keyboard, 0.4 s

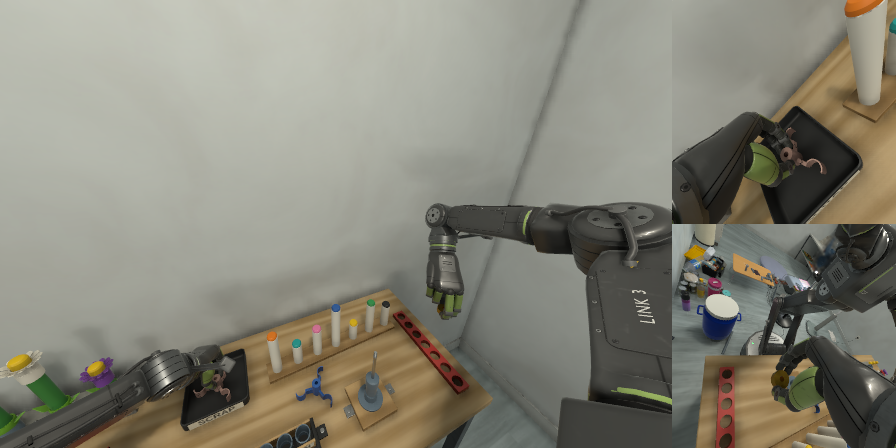R 269 427 410, 2 100 0, -19 0 -98, 22, tips 14 29 124, 24 65 125, 7 66 125, -10 43 56, -22 42 51. L -320 627 356, 0 100 -1, 17 -1 -99, 14, tips 15 -32 124, 24 -61 125, 6 -60 125, -10 -43 56, -22 -42 50. Base. Camera 671, 0 44 90, 100 0 0

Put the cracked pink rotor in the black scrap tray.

R> x15 L> z2 thumb -1 17 5 index 2 -10 2 middle 0 -10 3
